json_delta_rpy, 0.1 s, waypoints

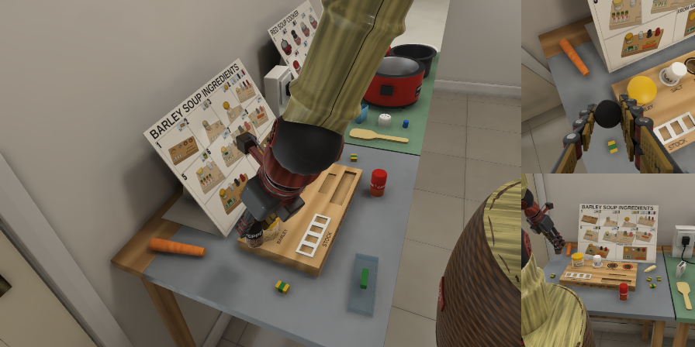R 548 42 151, 43 -23 -87, -48 -88 0, 34. Camera 343 437 618, 32 -72 -62, -94 -34 -9

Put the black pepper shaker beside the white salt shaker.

{"arm": {"position": {"x": 0.9, "y": -117.5, "z": 16.0}, "rotation": {"roll": -0.3, "pitch": 0.0, "yaw": -6.6}, "grip": 0.20}}
